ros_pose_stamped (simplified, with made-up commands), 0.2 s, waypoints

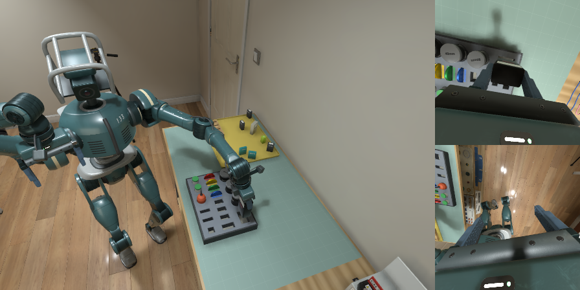R 355 -218 455, 0 0 -100, 0 -100 0, 110. L 655 287 164, 10 22 -97, 91 -42 -1, 58. Base. Camera 1002 -220 984, -54 52 -66, 68 73 2
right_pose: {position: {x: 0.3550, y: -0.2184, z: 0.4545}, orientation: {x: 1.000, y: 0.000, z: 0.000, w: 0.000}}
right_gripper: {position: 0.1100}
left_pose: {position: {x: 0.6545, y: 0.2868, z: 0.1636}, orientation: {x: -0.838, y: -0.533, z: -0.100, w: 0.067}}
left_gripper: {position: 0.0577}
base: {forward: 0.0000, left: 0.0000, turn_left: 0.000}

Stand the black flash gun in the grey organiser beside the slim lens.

right_pose: {position: {x: 0.3549, y: -0.2181, z: 0.4547}, orientation: {x: 1.000, y: 0.000, z: 0.000, w: 0.000}}
left_pose: {position: {x: 0.6546, y: 0.2884, z: 0.1388}, orientation: {x: -0.838, y: -0.532, z: -0.101, w: 0.066}}
left_gripper: {position: 0.0478}
base: {forward: -0.0002, left: 0.0000, turn_left: -0.001}
